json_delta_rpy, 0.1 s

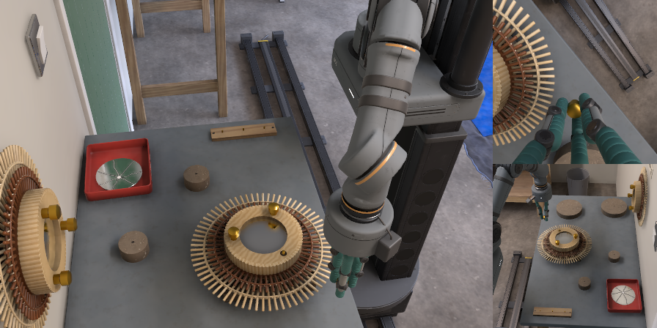R 292 526 98, 1 1 -100, -100 -4 -1, 20. Camera 544 1011 886, -12 -71 -69, -99 16 0

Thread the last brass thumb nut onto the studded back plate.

{"arm": {"position": {"x": 8.6, "y": -8.1, "z": 8.6}, "rotation": {"roll": 0.0, "pitch": 0.5, "yaw": 11.7}, "grip": 0.10}}
